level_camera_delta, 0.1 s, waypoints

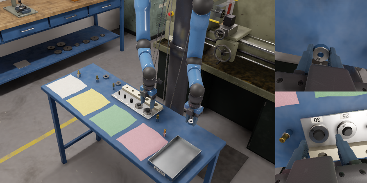R 89 1064 1314, 0 100 0, -75 0 66, 64. L 336 1075 1172, 0 100 0, -75 0 66, 35. Base. Camera 1141, 2 59 80, 100 -3 0

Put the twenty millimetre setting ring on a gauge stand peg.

R481486526500499500500 L481478514500500500465 B500500500
